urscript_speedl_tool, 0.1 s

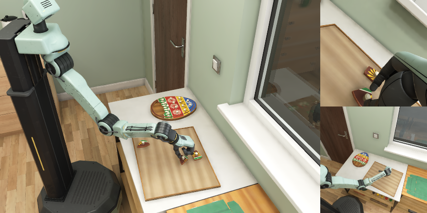R 103 1220 1186, 0 100 0, 93 0 38, 10, tips 19 35 149, 21 77 151, 8 52 90, -13 48 79. Base. Camera 2025, -1 60 80, 100 2 0

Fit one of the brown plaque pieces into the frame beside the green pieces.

speedl(in_tool([0.003, 0.004, 0.022, 0.00, 0.00, 0.00]), a=5)
rq_move(233)
set_thumb([0.000, 0.000, 0.000])
set_index([0.000, 0.000, 0.000])
set_middle([0.000, 0.000, 0.000])
set_ring([0.000, 0.000, 0.000])
set_base([0.000, 0.000, 0.00])
